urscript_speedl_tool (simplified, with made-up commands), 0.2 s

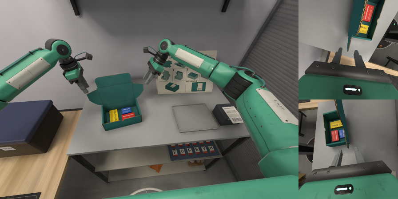R -16 424 569, -53 83 -19, -28 4 96, 40. L -332 408 475, 15 99 -1, 29 -6 -95, 39. Base. Head -6 46. Camera 626, 0 72 69, 100 0 0

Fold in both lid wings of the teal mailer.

right: speedl(in_tool([-0.002, 0.002, 0.036, 0.02, 0.01, -0.01]), a=5)
right: rq_move(177)
left: speedl(in_tool([0.001, 0.001, 0.036, 0.03, -0.03, 0.00]), a=5)
left: rq_move(176)
set_base([0.000, 0.000, 0.00])
set_head([0.00, 0.00])
